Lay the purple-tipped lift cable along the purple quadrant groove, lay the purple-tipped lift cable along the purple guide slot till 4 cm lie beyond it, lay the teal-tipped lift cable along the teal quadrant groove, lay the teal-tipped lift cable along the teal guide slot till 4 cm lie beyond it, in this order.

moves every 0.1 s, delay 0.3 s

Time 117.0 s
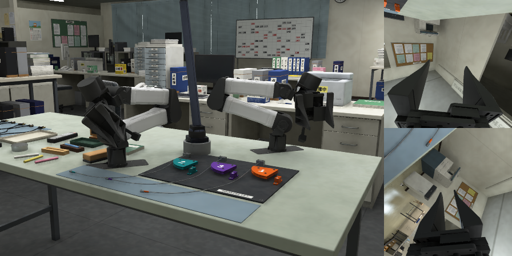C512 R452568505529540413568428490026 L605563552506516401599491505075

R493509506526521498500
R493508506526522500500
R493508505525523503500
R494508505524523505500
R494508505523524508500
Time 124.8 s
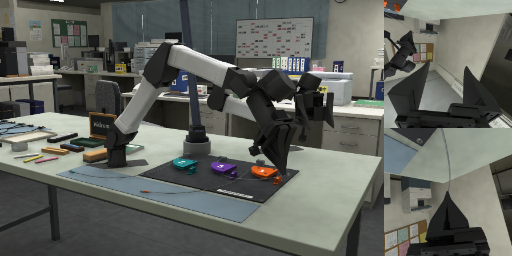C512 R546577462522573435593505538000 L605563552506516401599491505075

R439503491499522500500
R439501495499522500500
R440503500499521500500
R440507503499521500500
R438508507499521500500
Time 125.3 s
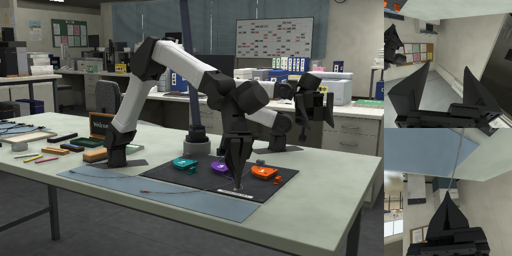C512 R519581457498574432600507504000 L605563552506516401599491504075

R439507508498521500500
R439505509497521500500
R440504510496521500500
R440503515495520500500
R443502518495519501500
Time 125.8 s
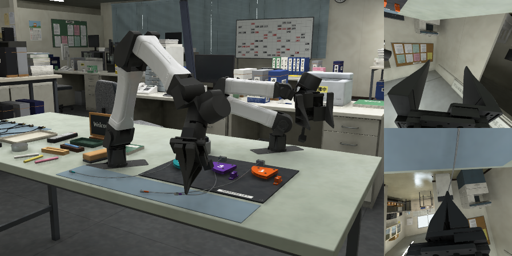C512 R486586461471572437594507465000 L605563552506516401599491505075

R448500518495517501500
R456499516496515501500
R464497512496512502500
R473496507495509502500
R482494501
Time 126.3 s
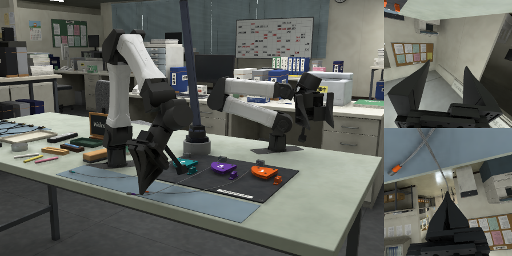C512 R464589471457571445582507444000 L605563552506516401599491504075

hold
R493493493
hold
hold
hold
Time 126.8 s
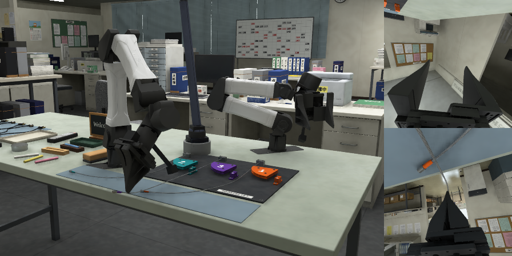C512 R459589475454571447579507439000 L605563552506516401599491505075

R502492485495500501500
R513491476495496501500
R528491466494490501500
R538491460494486501500
R543491459494484500500
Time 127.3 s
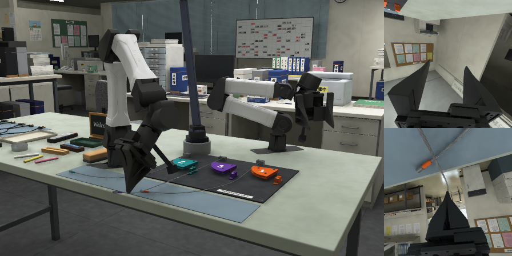C512 R463589472457572445583507444000 L605563552506516401599491504075

R547491461494482500500
R549490464493481499500
R551487466493481499500
R553485470493481499500
R557485474493480498500
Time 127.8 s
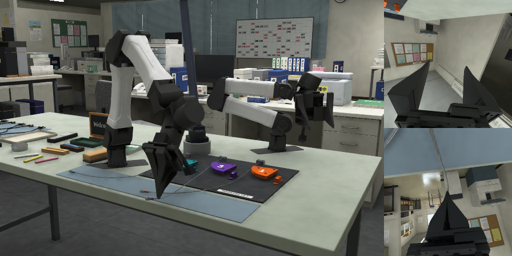C512 R484588460477572435596506472000 L605563552506516401599491505075

R559484477493481497500
R560482480494482497500
R562481484494482497500
R562481487494483497500
R560481492493483497500
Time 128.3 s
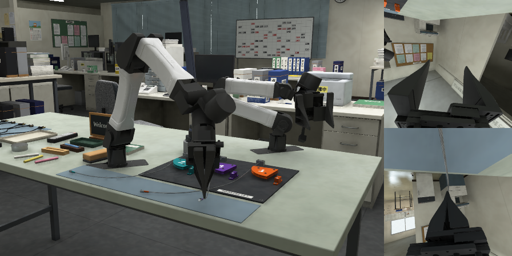C512 R515585454506572431599504513000 L605563552506516401599491505075

R560481496493482496500
R561481500493481495500
R560481503494482495500
R550481503494485494500
R539481500493489494500
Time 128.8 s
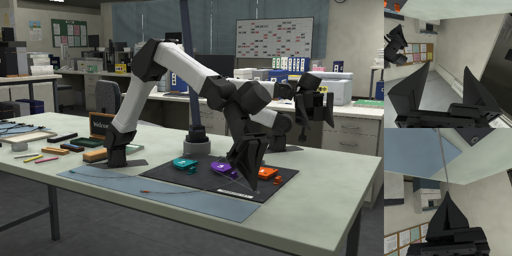C512 R540582458528572436590504544000 L605563552506516401599491505075

R525482493493495494500
hold
hold
hold
R526479493494501492500
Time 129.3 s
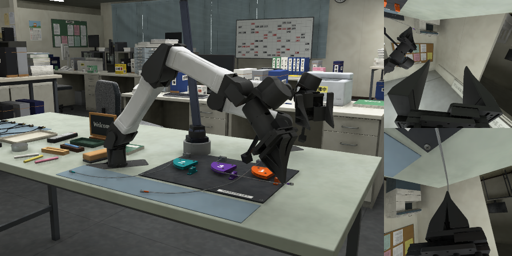C512 R553581464539572443580504559000 L605563552506516401599491505075

R541474501493499491500
R550470505492495490500
R553465506490491488500
R555457508490489485500
R554448507489490482500
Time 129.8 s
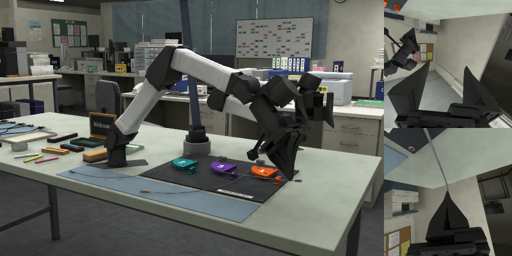C512 R564579471542573447575504565000 L605563552506516401599491505075

R552437505488492480500
R551428504488494478500
R551429503488496476500
R552437503489497474500
R556455505490498474500
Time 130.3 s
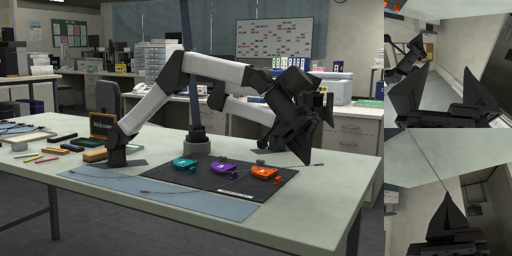C512 R575572486550575456562504578000 L605563552506516401599491504075

R559471507491499474500
R560481509492500475500
R560482511493500475500
R556478504
R552473495
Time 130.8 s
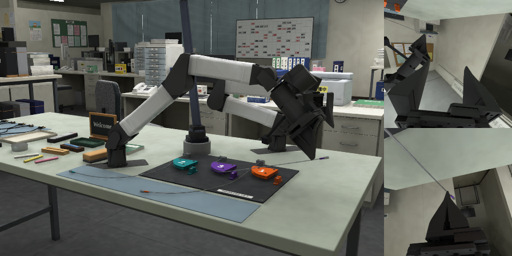C512 R582578496552575459558504581000 L605563552506516401599491504075

R547472483
R542472471493501474500
R537470463493501476500
R534467455494501478500
R531468452495500479500
